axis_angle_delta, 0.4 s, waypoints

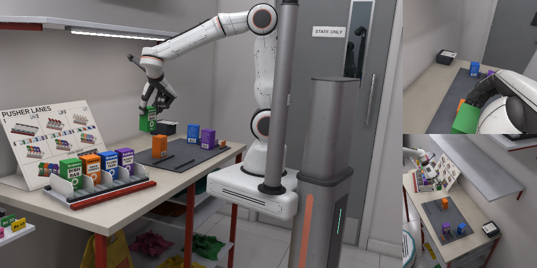R 583 86 244, 42 4 -91, 11 -99 1, 53, tips 21 28 176, 34 102 178, 9 102 178, -15 61 79, -31 59 72. Base. Camera -583 1188 513, 61 -76 -22, -77 -63 5

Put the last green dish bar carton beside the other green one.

position: -4.8 15.3 1.4; rotation: 0.26 0.20 -0.94 2.3; gripper: 3.9; thumb: 0.1 0.9 -0.1; index: -0.1 -0.5 -0.1; middle: 0.0 -0.5 -0.2; ring: 0.0 0.0 0.0; little: 0.1 0.0 0.0
base: 0.0 0.0 0.0
